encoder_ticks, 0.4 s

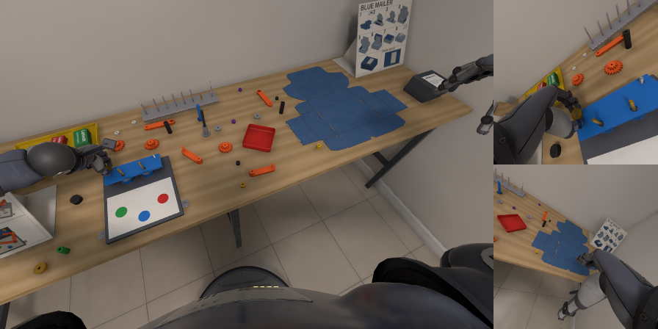R joints 45 123 -39 119 110 -51 8, 378 -479 1128, 0 0 -100, 100 0 0, 96, tips 15 -12 123, 21 106 124, 4 106 125, -13 107 122, -28 104 102. L joints 92 71 -119 111 -141 54 -96, 519 381 861, 0 1 -100, -94 -34 0, 18, tips 14 -35 124, 23 -68 125, 5 -68 125, -10 -43 56, -22 -42 50. Torso joints 696. Base. Camera 120 -10 1396, 56 -8 -83, -14 -99 0
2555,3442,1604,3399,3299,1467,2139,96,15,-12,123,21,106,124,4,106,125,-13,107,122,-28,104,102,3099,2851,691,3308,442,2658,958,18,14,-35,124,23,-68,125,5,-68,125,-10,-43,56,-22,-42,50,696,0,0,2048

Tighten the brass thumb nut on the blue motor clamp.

2553,3439,1602,3397,3296,1469,2138,96,15,-12,123,21,106,124,4,106,125,-13,107,122,-28,104,102,3120,2870,665,3288,475,2550,817,3,20,-74,102,21,-48,118,5,-49,116,-10,-44,55,-21,-41,51,697,0,0,2048
